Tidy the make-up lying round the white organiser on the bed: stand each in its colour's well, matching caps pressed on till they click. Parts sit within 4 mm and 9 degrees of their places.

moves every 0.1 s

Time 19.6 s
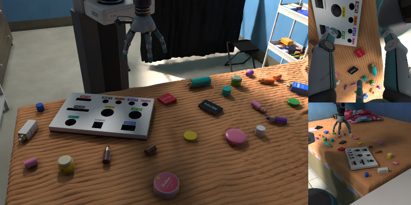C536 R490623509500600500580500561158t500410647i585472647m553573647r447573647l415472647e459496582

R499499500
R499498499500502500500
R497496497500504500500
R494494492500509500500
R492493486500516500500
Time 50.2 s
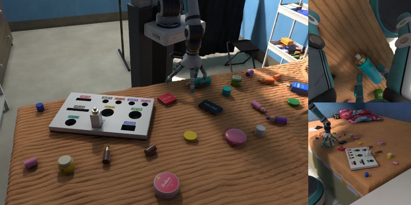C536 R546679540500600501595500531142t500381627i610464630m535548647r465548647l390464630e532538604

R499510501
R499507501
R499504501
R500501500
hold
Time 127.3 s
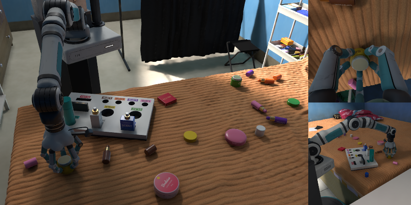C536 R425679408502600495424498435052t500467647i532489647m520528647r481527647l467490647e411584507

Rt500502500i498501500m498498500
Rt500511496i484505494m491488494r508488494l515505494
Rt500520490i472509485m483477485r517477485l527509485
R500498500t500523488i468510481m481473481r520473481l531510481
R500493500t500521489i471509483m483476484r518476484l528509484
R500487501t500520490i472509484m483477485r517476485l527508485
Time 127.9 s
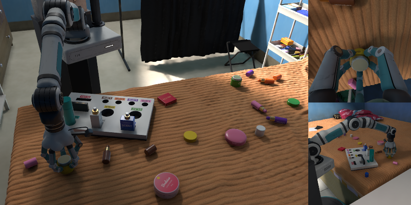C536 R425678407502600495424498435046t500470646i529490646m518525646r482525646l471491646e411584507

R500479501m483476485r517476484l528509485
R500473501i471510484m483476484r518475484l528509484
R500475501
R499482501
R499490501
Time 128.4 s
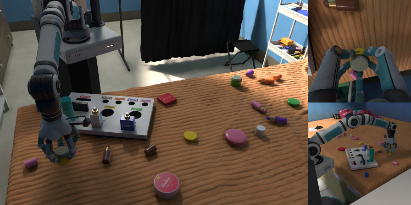C536 R425667408502600495424498435046t500470646i529491646m518526646r482525646l471491646e410579509

R500496501
hold
hold
hold
B501504500
B504510500
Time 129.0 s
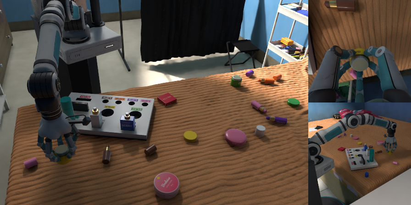C536 R425666408502600495424498435046t500470646i529491646m518526646r482525646l471491646e411579509

B506517500
B509524500
B511531500
B514537500
B516543500
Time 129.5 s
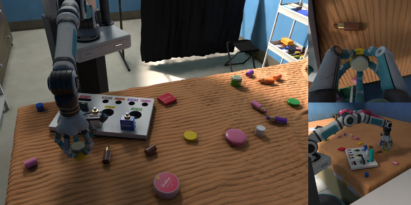C536 R440666412502600495424498435046t500470646i529491646m518526646r482525646l471491646e426579514

B517548500
B519552500
B520556500
B522560500
B523563500
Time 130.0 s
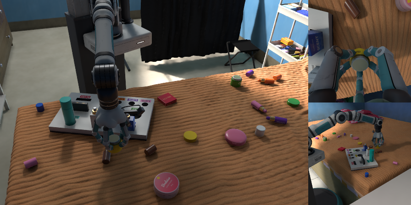C536 R470666422502600495424498435046t500470646i529491646m518526646r482525646l471491646e455579523

B524565499
B524566499
B524566500
B523566500
B523565500
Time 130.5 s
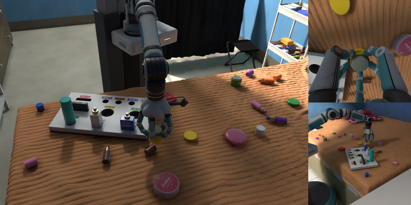C536 R506666433502600495424498435046t500470646i529491646m518526646r482525646l471491646e492579534

B523563500
B522560500
B521557500
B520554500
B518549500
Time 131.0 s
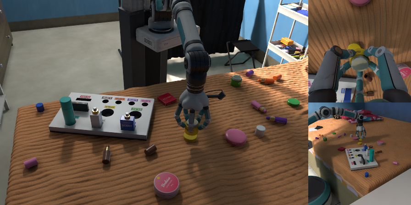C536 R540666443502600495424498435046t500470646i529491646m518526646r482525646l471491646e526579545

B516544500
B514538500
B511532500
B509525500
B507519500
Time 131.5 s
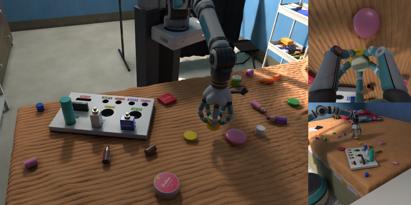C536 R560666450502600495424498435046t500470646i529491646m518526646r482525646l471491646e546579551

B504512500
B502505500
hold
hold
hold
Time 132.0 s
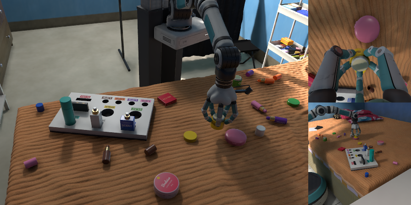C536 R563666450502600495424498435046t500470646i529491646m518526646r482525646l471491646e549579552

hold
R499493502t500521489i471510483r517475484l528510484
R496486503500501500500
R488475505500503500500
R478468505500504500500
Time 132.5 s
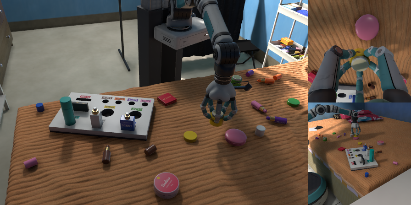C536 R561661451502600495422498437046t500470645i529491646m518526646r482526646l470491646e548576553

R464467505500507500500
R453470505500511500500i470511483m482476484r518474483
R445475504500513501500
R442481505500513501500
R440487506500513501500
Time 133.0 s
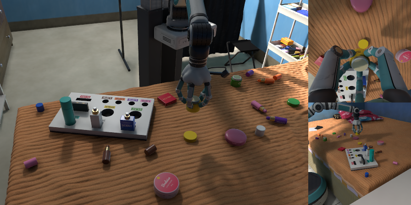C536 R535647454500600495412498453046t500470645i529491646m518526646r481525646l470491646e537568558

R440489508500514500500
R440493510501514500500
R440495511501514501500
R440498512500514501500
R441500514500514501500
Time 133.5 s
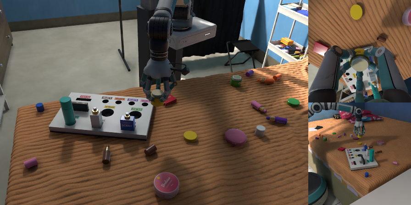C536 R501644459499600496402498479046t500470645i529491646m518526646r481525646l470491646e523567560

R442503517500513501500
R443506518500513501500
R443509520500514501500
R445513521500514501500
R448520523500513501500
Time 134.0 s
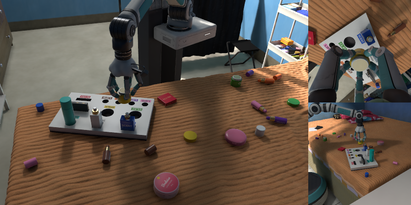C536 R469649468497600497400497505046t500470645i529491646m518526646r481525646l470491646e510568563

R452525523500512501500
R464528519500509501500
R477529514500506501500
R489524509
R496515505500501500500
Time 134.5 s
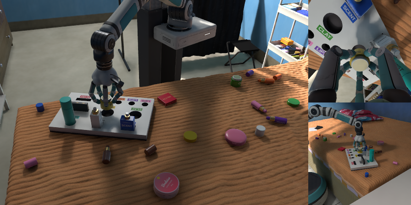C536 R452664477495600498402496519046t500470645i529491646m518526646r481525646l470491646e502572564

R499506502
Ri470510482m483475484r519475483l528511483
hold
R501498501
R501499501
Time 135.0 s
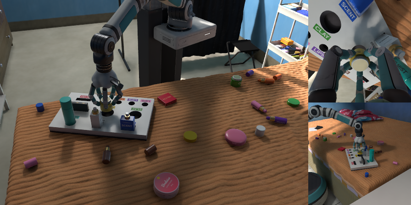C536 R452666478496600498402496520046t500470645i529491646m518526646r482526646l470492645e502573564

R501503501
R500508501
R500511501
R500511501499500501500
R501510501
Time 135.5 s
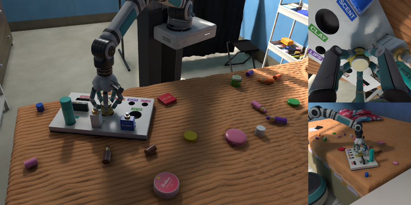C536 R452671477495600497402496520046t500470645i529491646m518526646r482526646l470492645e501574563

R501508501
R500507501500500500500
R500507501
R500507501
R500505501t499521489m481475484r518474483l529510484
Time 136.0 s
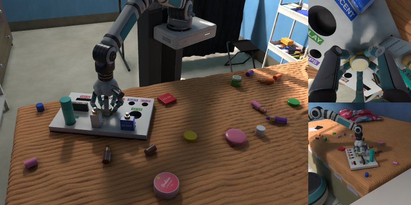C536 R452676478495600497402496520046t500470645i529491646m518526646r482526646l470492645e501576562

R500502501
hold
hold
Rt500511495i484506493m490487493r510486493l516505493
Rt500499500i499500500m500499500r500499500l501500500
Ri501500500m501500500r500501500l499500500
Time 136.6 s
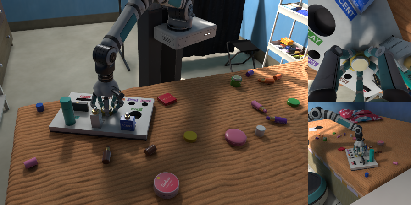C536 R452676478495600497402496520048t500469645i530491646m519527646r481526646l470491646e501576562

hold
Rt500499500m500500499r500500499
Ri501500500l499500500
Rt500495500i504498500m502503500r497503500l496498500
Rt500492500i508497500m505506500r495506500l492497500
Rl493497500
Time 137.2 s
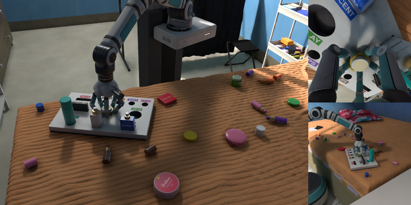C536 R452677478495600497402496520058t500464646i535489646m521530646r478530646l466490646e501576562

Rt500496500m503503500r498503500l494497500
Rt500498501l496497501
hold
R500496501
R500490501
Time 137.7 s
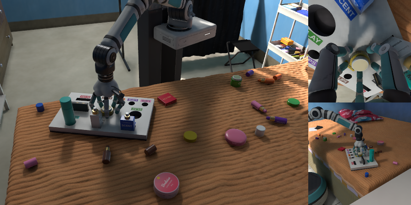C536 R452676478495600497402496520066t500459647i539488646m524533646r476533646l460486647e501576562

R502482500l501500500
R504474499500499500500l501501500
R514471496500497500500
R530472492500493500500l501501500
R545476490500489500500
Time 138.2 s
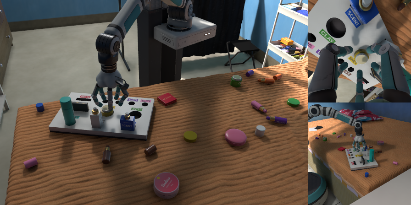C536 R459664475495600497401495514066t500459647i539488646m524533646r476533646l460487647e505570564

R555480490501487499500
R560483492501487499500
R562486494500486500500
R562488497500485500500
R562489500501485499500
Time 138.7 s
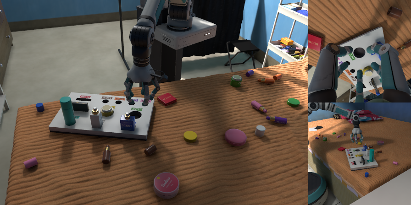C536 R491655471496600497401495488066t500459647i539488646m524533646r476533646l461487647e520560566

R562491504501486499500
R562492507500486499500
R562493510500485499500
R562494513501484499500
R561496516501485499500
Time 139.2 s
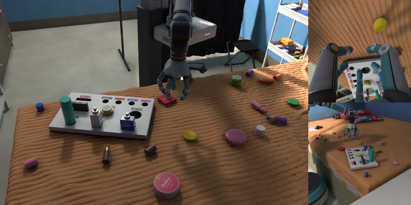C536 R526652475497600497408496460066t500459647i539488646m524533646r476533646l461487647e534552571

R560497519501485499500
R559497523501484499500
R557498526500484500500
R555500529500484500500
R554501532501484499500
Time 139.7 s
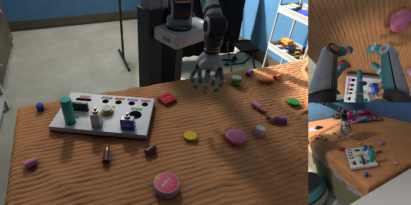C536 R558651487498600497424497435066t500459647i539488646m524533646r476533646l461487647e546545580

R552501535501484499500
R550502538501483499500
R547503541501483499500
R544505544501483499500
R541506546501483500500
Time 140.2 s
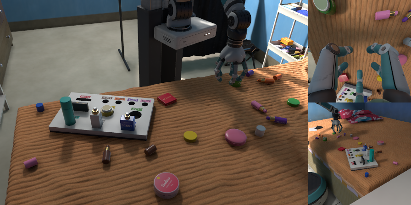C536 R585653508500600498449498414066t500459647i539488646m524533646r476533646l461487647e554539592

R539508549501483500500
R535510551501483499500
R531512552501482499500
R525514549501484499500
R518515544501486500500
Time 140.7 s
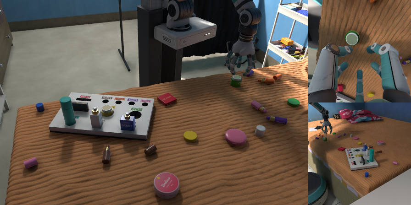C536 R604660536500600499479499402066t500459647i540488646m524533646r476533646l461487647e558535603

R511515532501490500500
R506513518501494499500
R501509508
hold
R499500501
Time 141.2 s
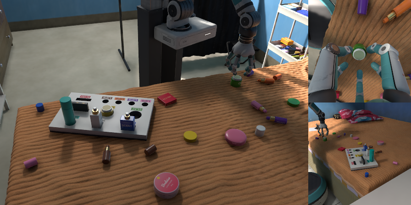C536 R608666546500600500490500401066t500459647i540488646m524533646r476533646l461487647e560535605

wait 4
R498499499
hold
hold
hold
R498503501
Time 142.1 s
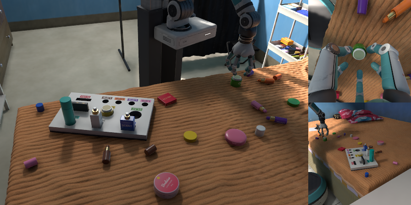C536 R608666545500600500490500401066t500459647i540488646m524533646r476533646l461487647e560535605

R498509500500499500500
R497516500
R497520500500499500500
R498519500
R499515500
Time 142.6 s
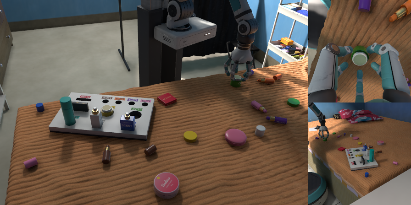C536 R607675545500600500491500400066t500459647i540488646m524533646r476533646l461487647e563538600

R499511500
R499507500
R499503500
hold
hold
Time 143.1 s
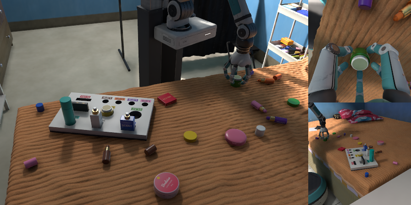C536 R607678545500600500491500400066t500459647i540488646m524533646r476533646l461487647e565539598

hold
Rt500504500i497501501m498498501r501498501l503501500
Rt500507500i494502501m496495501r503495501l507502500
Rt500510500i491503500m494493500r505493500l510503500
Rt500505500i494501500m497495500r503496500l505502500
Rt500505500i494502500m497495500r503495500l505502500
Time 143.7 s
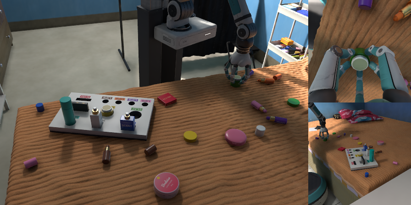C536 R607678545500600500491500400052t500467647i532490647m520528647r480528647l469490647e565539598

Rt500501499i498500499m499498499r501499499l502501499
Rt500511496i486505494m491487494r509488494l514505494
Rt500519491i474508486m484478486r515479487l525508487
R499497500t500522489i471510484m482475483r517476485l529509484
R499492500m483475484l527509485
R499484500t500520490i473509485r516478486
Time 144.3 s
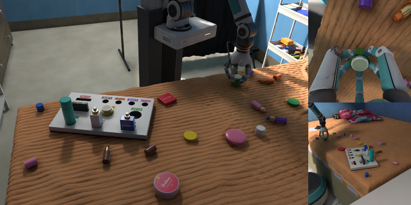C536 R607677545500600500491500400046t500470646i530490646m518526646r481525645l471491646e564539599

R500475500
R499474500i472509485r517478486
R499478500
R499486500
hold
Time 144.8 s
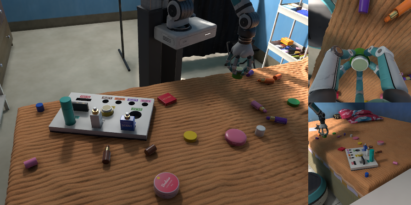C536 R607666545500600500491500400046t500470646i530490646m518526646r482525645l471491646e560535605

hold
hold
R498496496500501500500
R495492490500503500500
R490491479500506500500
